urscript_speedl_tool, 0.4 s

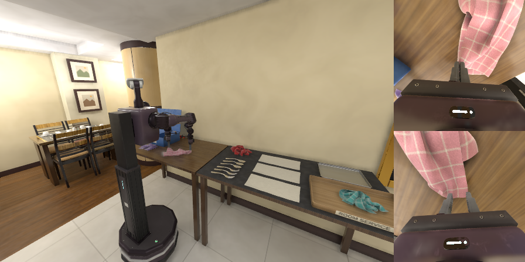R -91 626 1548, -4 100 0, -10 0 100, 32. L -325 589 1541, 0 100 0, 20 0 -98, 1. Base. Camera 656, -1 26 96, 100 3 0

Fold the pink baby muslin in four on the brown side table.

speedl(in_tool([0.000, 0.000, 0.037, 0.00, 0.00, 0.00]), a=5) # right
rq_move(181) # right
speedl(in_tool([0.000, 0.000, 0.000, 0.00, 0.00, 0.00]), a=5) # left
rq_move(255) # left
set_base([0.000, 0.000, 0.000])
